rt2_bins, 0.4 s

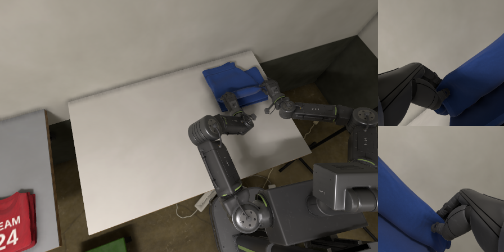R 653 -119 89, 66 9 -74, 73 11 67, 2, tips 12 25 104, 18 40 105, 3 41 107, -11 39 103, -24 72 93. L 621 77 85, 66 9 -74, -74 -10 -67, 0, tips 20 -39 100, 18 -53 106, 8 -50 106, -11 -43 103, -23 -44 92. Base. Camera 87 400 1080, 39 -9 -92, -21 -98 1

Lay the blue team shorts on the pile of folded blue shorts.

0 124 127 121 128 128 128 255 128 128 128 128 128 128 128 128 128 128 128 128 128 128 128 124 128 121 128 128 128 255 128 128 128 128 128 128 128 128 128 128 128 128 128 128 128 128 128 128
